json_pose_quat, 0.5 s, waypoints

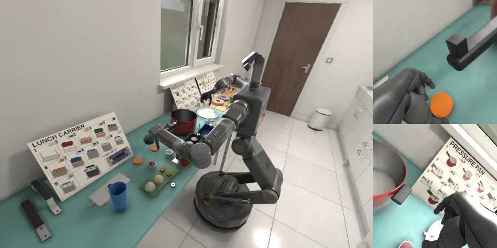R 377 -127 193, 0 0 -100, 100 0 0, 37, tips 15 11 124, 15 82 125, 6 43 74, -10 40 66, -21 39 59. L 455 420 37, -5 -20 -98, -97 24 0, 43, tips 15 -7 124, 15 -86 125, 6 -44 74, -10 -40 66, -22 -39 60. Base. Camera -166 1096 764, 43 -74 -51, -83 -54 9
{"right": {"position": [0.377, -0.127, 0.193], "rotation": [0.000, -0.706, -0.708, 0.000], "gripper": 0.037, "thumb": [0.015, 0.011, 0.124], "index": [0.015, 0.082, 0.125], "middle": [0.006, 0.043, 0.074], "ring": [-0.010, 0.040, 0.066], "little": [-0.021, 0.039, 0.059]}, "left": {"position": [0.455, 0.420, 0.037], "rotation": [0.082, 0.612, -0.784, 0.061], "gripper": 0.043, "thumb": [0.015, -0.007, 0.124], "index": [0.015, -0.086, 0.125], "middle": [0.006, -0.044, 0.074], "ring": [-0.010, -0.040, 0.066], "little": [-0.022, -0.039, 0.060]}, "base": [0.000, 0.000, 0.000]}

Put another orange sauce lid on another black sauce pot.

{"right": {"thumb": [0.014, 0.011, 0.124], "middle": [0.007, 0.043, 0.074]}, "left": {"position": [0.456, 0.419, 0.013], "rotation": [0.082, 0.611, -0.785, 0.062], "index": [0.015, -0.087, 0.125], "little": [-0.021, -0.039, 0.059]}}
